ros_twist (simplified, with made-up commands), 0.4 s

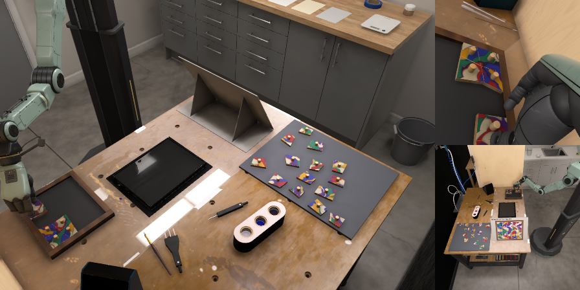R 764 248 58, 1 0 -100, 83 56 0, 21, tips 19 28 149, 20 84 149, 8 52 88, -13 48 79. Base. Camera 1253 1054 1027, -69 -22 -69, -30 95 0

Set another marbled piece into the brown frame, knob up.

twist: {linear: {x: -0.048, y: 0.160, z: 0.142}, angular: {x: 0.00, y: -0.01, z: 0.04}}
gripper: {position: 0.018}
thumb: {thumb_x: 0.000, thumb_y: 0.008, thumb_z: 0.000}
index: {index_x: 0.001, index_y: -0.007, index_z: -0.001}
middle: {middle_x: -0.002, middle_y: 0.000, middle_z: 0.003}
ring: {ring_x: 0.000, ring_y: 0.000, ring_z: 0.002}
cmd_vel: {linear: {x: 0.000, y: 0.000}, angular: {z: 0.000}}
